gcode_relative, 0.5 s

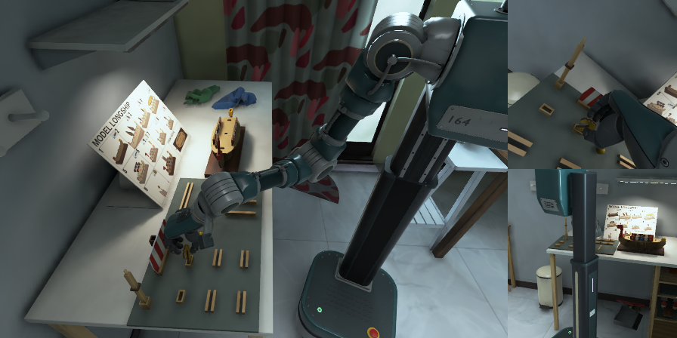R 388 -501 92, 1 0 -100, 37 -93 0, 20, tips 16 30 125, 21 66 125, 4 65 125, -12 67 121, -27 69 110. Base. Camera 653 -196 695, -68 -30 -67, -41 91 1

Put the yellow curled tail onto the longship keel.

G91 G1 X0.0 Y0.0 Z0.0 A0.0 B0.0 C0.0 S0.0
M100 (thumb) 2.6 21.2 -8.6
M100 (index) -1.0 -11.3 -4.4
M100 (middle) 0.0 -9.3 -5.5
